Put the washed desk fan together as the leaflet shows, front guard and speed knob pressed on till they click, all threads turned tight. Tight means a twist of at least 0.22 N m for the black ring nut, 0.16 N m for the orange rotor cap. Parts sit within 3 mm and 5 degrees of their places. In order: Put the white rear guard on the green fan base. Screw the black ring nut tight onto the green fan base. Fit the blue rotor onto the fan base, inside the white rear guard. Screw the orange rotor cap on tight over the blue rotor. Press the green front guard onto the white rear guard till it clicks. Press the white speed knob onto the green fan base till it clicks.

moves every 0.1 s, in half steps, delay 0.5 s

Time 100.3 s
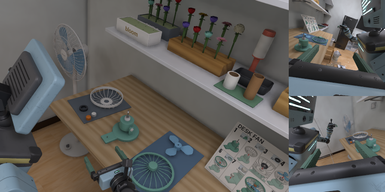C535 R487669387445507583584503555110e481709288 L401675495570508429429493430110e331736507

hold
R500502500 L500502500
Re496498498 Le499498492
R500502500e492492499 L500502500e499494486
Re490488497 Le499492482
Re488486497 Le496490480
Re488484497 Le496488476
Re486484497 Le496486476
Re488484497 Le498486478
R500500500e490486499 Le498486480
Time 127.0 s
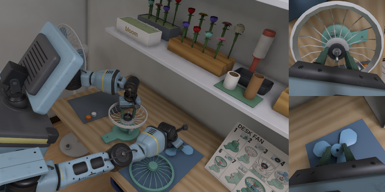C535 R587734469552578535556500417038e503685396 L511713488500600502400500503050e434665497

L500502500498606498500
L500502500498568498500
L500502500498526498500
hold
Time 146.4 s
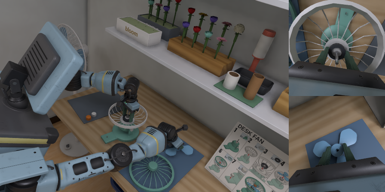C535 R587734469552578535556500417038e503686396 L511714488500600501439499580050e434666497

L498516498498508500500
L498516498498512500500
hold
hold
L500516500
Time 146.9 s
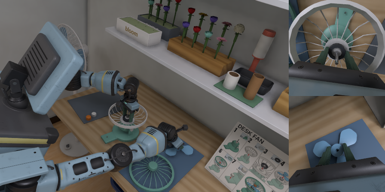C535 R587734469552578535556500417038e503685396 L511714488501600501441500580050e434666498

hold
hold
L500518500498506500500
L500518500498510500500
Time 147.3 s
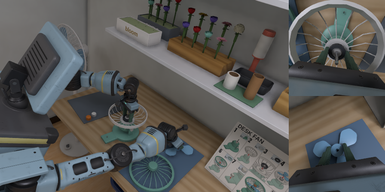C535 R587734469552578535556500417038e503685396 L511715488501600501444500583049e433667498

hold
L500518500498506500500
hold
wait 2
L502502502500500500500
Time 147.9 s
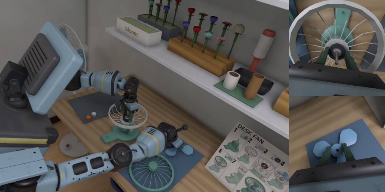C535 R587734469552578535556500417038e503685396 L511715488501600500446500584049e434667498

hold
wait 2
L500500500
hold
hold
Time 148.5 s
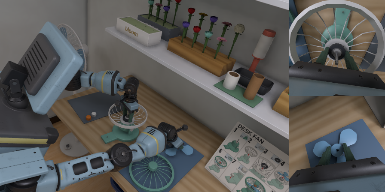C535 R587734469552578535556500417038e503686396 L511715488500600500447500585049e433667498

hold
hold
hold
hold
hold
